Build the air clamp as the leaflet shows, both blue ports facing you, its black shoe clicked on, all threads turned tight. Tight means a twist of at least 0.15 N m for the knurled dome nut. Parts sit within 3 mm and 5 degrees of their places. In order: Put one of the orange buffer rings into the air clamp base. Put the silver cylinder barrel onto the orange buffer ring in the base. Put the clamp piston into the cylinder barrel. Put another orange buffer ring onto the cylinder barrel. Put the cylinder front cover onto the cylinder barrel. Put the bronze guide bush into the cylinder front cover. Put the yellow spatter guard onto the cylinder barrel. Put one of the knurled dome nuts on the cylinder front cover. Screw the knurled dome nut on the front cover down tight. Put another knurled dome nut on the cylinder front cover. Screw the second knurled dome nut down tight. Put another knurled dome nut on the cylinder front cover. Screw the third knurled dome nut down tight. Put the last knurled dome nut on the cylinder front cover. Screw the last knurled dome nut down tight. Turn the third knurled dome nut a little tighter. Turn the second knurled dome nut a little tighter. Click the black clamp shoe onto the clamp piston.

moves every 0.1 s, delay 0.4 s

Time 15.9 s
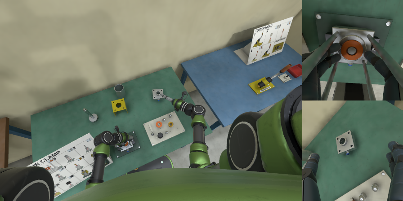C563 R533713362476568569591541492126t500425646i512574647m488574647e547653242 L455732291500600500592500540046t500532646i512468646m488469646e443648203

L479441520509505501500m500498500
L479455539512505501500
L481470554515504501500
L484485565515503501500
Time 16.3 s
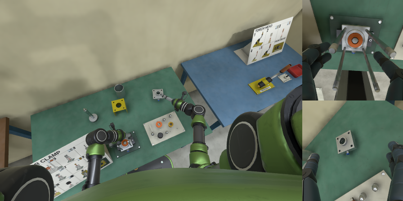C563 R533713362476568569591541492126t500425646i512574647m488574647e547653242 L452713290500600501592499538085t500551646i512449647m488450647e446646198

L487496570514502502500
L490504572511502502500
L492508572509502502500
L493511572508502502500
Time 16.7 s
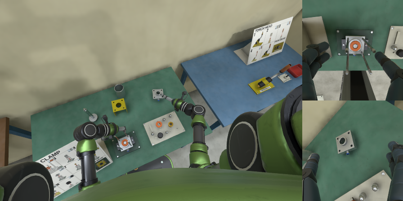C563 R533713362476568569591541492126t500425646i512574647m488574647e547653243 L446698300500599512594496534088t500553646i512448646m488448647e449648203

L494513572507502503500
L495515571506501503500
L495516571505501503500
L496517571504501503500
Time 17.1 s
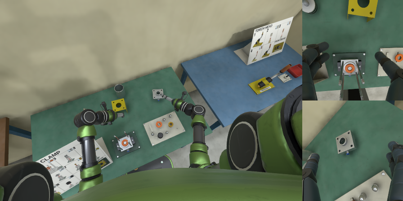C563 R533713362476568569591541492126t500425646i512574647m488574647e547653242 L442698321499597524595493531088t500553646i512448646m488448647e446652219

L496517571504502503500
L496518571503502504500
L496519571503502504500
L497519570503501503500
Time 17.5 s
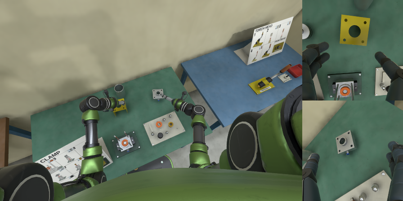C563 R533713362476568569591541492126t500425646i512574647m488574647e547653242 L440702344496595530596494529088t500553646i512448646m488448647e441654237

L497518566503501503500
L497515555
L498511542502501502500
L499506526
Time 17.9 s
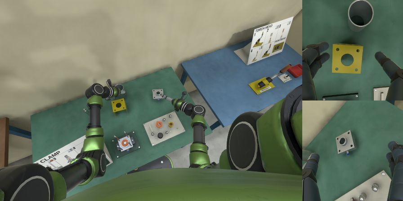C563 R533713362476568569591541492126t500425646i512574647m488574647e547653242 L439708366494594533596497527088t500553646i512448646m488448647e438651258

hold
hold
hold
hold
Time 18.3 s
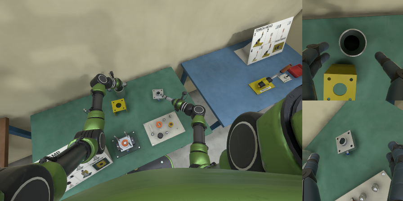C563 R534713361476568569591541492126t500425646i512574647m488574647e547653241 L438714385491593535597499526088t500553646i512448646m488448647e436644276

hold
L498507500
L497515500
L497522500
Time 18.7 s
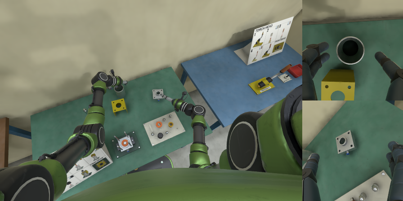C563 R534713361476568569591541492126t500425646i512574647m488574647e547653242 L438714388491593536597500525088t500553646i512448646m488448647e436643280

L498526499
L499524499
L499521499
L500514498
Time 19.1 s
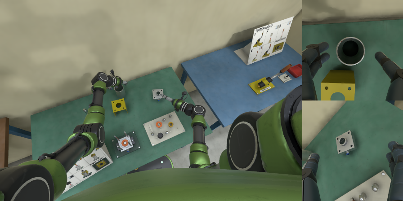C563 R533713362476568569591541492126t500425646i512574647m488574647e547653242 L437716389491593536597500525088t500553646i512448646m488448647e436642281

hold
hold
hold
hold
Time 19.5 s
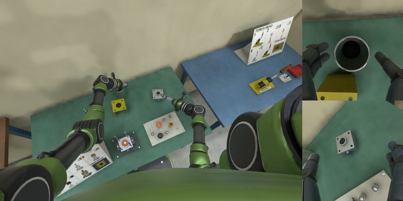C563 R534713362476568569591541492126t500425646i512574647m488574647e547653242 L437724389491593536597500525088t500553646i512448646m488448647e435640284

hold
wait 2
L500498499
hold
hold
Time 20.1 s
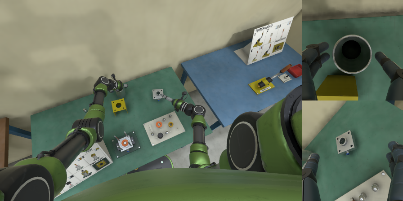C563 R534713361476568569591541492126t500425646i512574647m488574647e547653242 L437726388491593536597500525088t500553646i512448646m488448647e435639285

hold
Lt500497500i500505500m500504500
L500499499500501501500t500496500m500505500
Li500505500m500505500
L500499499500500500500t500496500i500505500m500505500
Lt500496500i500505500m500505500
L500499498500500500500t500496500i500505500m500505500
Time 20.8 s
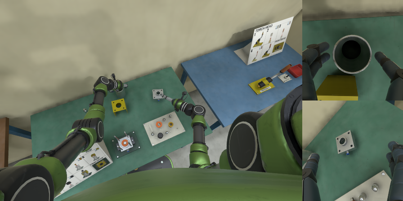C563 R534713362476568569591541492126t500425646i512574647m488574647e547653242 L437726388491593536597500525085t500551646i512450646m488449647e435640285

Lt500496500i500505500m500505500
Lt500496500i500505500m500505500
L500499499t500496500i500505500m500505500
Lt500495500i500505500m500505500
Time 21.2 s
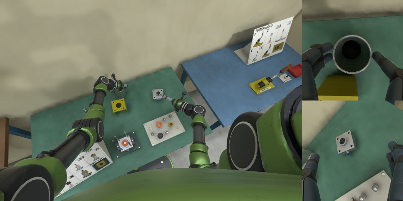C563 R534713361476568569591541492126t500425646i512574647m488574647e547653242 L437726389491593536597500525074t500547646i512456646m488455647e435639285

Lt500498500i500502500m500502500
L500497499t500491499i500506500m500506500
L501486499t500485498i500511499m500511499
L502472498501500500500t500483497i500513498m500513498
L508455493502501499500t500482497i500515498m500515498
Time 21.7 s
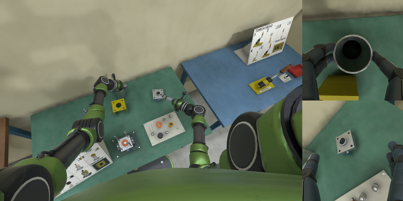C563 R534713362476568569591541492126t500425646i512574647m488574647e547653242 L437726388491593536597500525065t500542646i512461647m488460647e435640285

L515445485503502498500
L527444475504505496500
L537449467505507495500
L544455461506508494500
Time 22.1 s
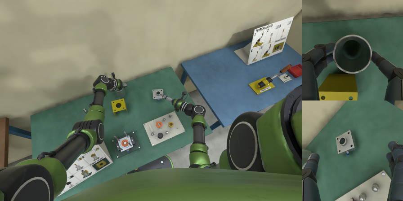C563 R534713361476568569591541492126t500425646i512574647m488574647e547653241 L437721388491593536597500525062t500540645i512461647m488460647e436641283

L546459460506508494500
L541465465505507495500
L532473472503506496500
L520483482
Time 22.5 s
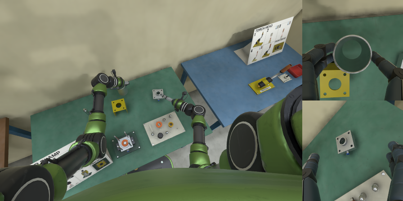C563 R534713361476568569591541492126t500425646i512574647m488574647e547653242 L445705382496591540598495520062t500540645i512461647m488461647e438647271

L511491490
hold
hold
hold
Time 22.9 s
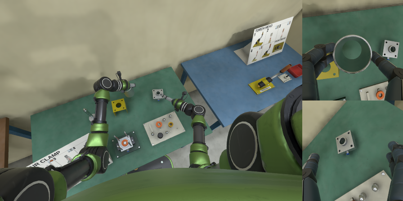C563 R533713362476568569591541492126t500425646i512574647m488574647e547653242 L458695372504589545599490512062t500540645i512461647m488461647e441651259

hold
B499500504
B495500515
B491500530
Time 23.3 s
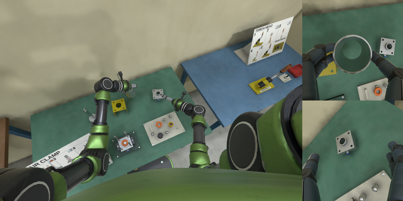C563 R533713362476568569591541492126t500425646i512574647m488574647e547653242 L460694370505589545599489511062t500540645i512461647m488461647e441652257

B486499545
B482499558
B479499567
B478498572
B478498573
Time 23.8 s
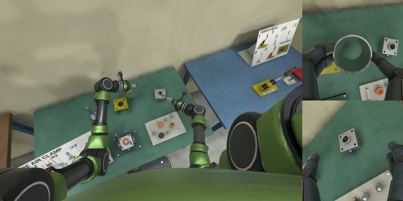C563 R533713361475568569591541492126t500425646i512574647m488574647e547653241 L459694370505589545599489511062t500540645i512461647m488461647e441652255

B479498570
B482499562
B485499550
B489499536
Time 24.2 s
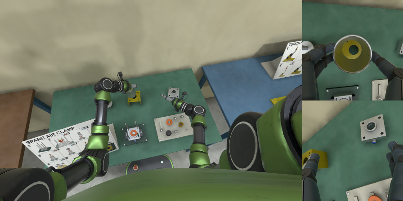C563 R534713361476568569591541492126t500425646i512574647m488574647e547653242 L460694370505589545599489511062t500540645i512461647m488461647e442652257

L500499500 B494500520
hold
hold
hold
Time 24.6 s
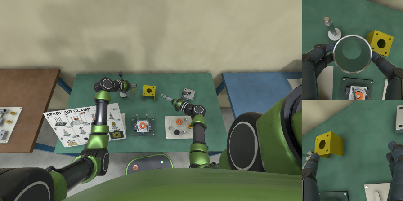C563 R533713362476568569591541492126t500425646i512574647m488574647e547653243 L460694371505589545599489511062t500540645i512461647m488461647e441652258

hold
hold
hold
hold
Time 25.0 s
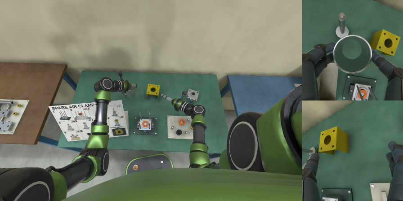C563 R533713362476568569591541492126t500425646i512574647m488574647e547653242 L459694371505589545599489511062t500540645i512461647m488461647e441652257

hold
hold
L501488498
L503476494
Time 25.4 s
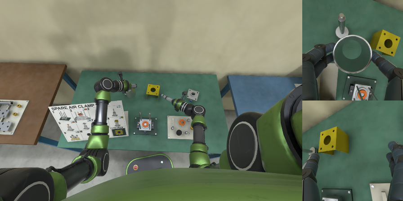C563 R533713362476568569591541492126t500425646i512574647m488574647e547653242 L459694370505589545599489511062t500540645i512461647m488461647e441652257

L509464483500501500500
L516459471499503500500
L523461458498504499500
L528465450498505499500
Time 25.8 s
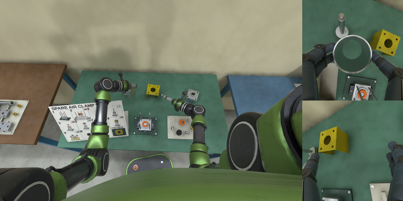C563 R533713362476568569591541492126t500425646i512574647m488574647e547653242 L459693370505589545599489511062t500540645i512461647m488461647e441652257

L532473444498505499500
L534479441498506499500
L535487440497506501500
L535493439497506503500
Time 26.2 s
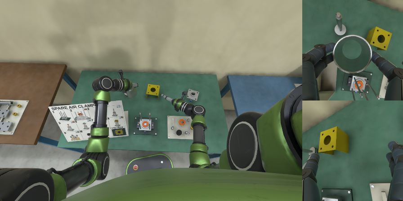C563 R534713362476568569591541492126t500425646i512574647m488574647e547653242 L464682364506589544599489509062t500540645i512461647m488461647e442652253

L535499439496506506500
L534503441497505508500
L529505450497504508500
L522505461498503507500
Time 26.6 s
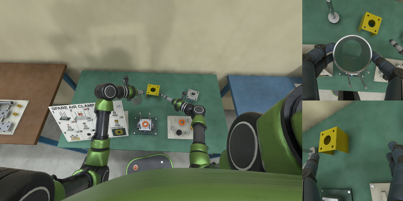C563 R533713362476568569591541492126t500425646i512574647m488574647e547653242 L474675347509590542599489504062t500540645i512461647m488461647e442654241

L514503475
hold
hold
hold
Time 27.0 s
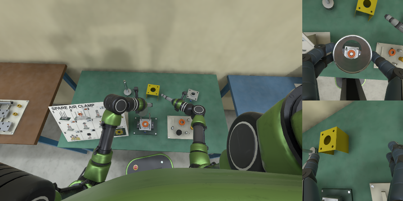C563 R533713362476568569591541492126t500425646i512574647m488574647e547653242 L484676329504592539600496499062t500540645i512461647m488461647e440654230

hold
L500510498499501501500
L499522497
L499535497499500502500
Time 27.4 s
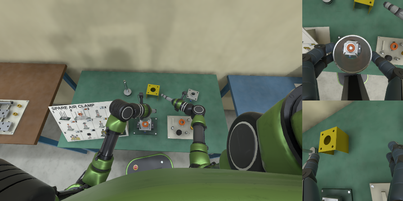C563 R533713362476568569591541492126t500425646i512574647m488574647e547653242 L488677323501593537600500497062t500540645i512461647m488461647e438654228

L500543498499500501500
L500547498
L500550498
L499551498
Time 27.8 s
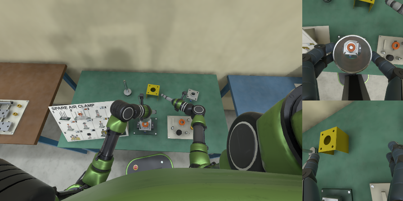C563 R533713362476568569591541492126t500425646i512574647m488574647e547653242 L488680323501593536600501497062t500540645i512461647m488461647e438654227

L500550498
L500547499
L500543499
L500534498
